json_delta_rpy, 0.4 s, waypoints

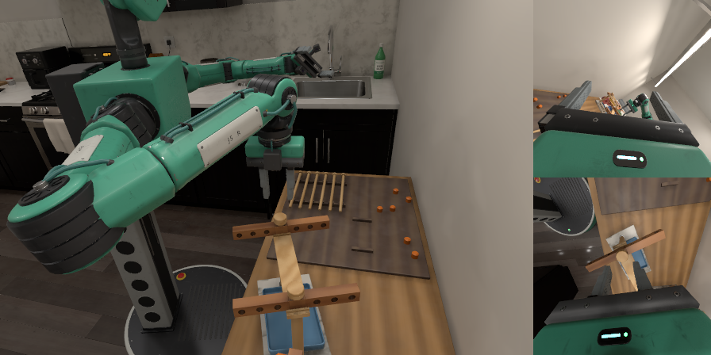R 432 -383 1129, 0 -1 -100, 98 -19 0, 40. L 611 206 1271, 36 -91 20, -67 -11 73, 110. Base. Camera 427 -956 1504, -3 86 -51, 100 -2 -8

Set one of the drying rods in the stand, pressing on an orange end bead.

{"right": {"position": {"x": 0.1, "y": -0.1, "z": 0.0}}, "left": {"position": {"x": -45.7, "y": -39.1, "z": -55.1}, "rotation": {"roll": 29.4, "pitch": -21.8, "yaw": -26.2}}, "base": {"forward": -0.2, "left": 0.0, "turn_left": 0.0}}
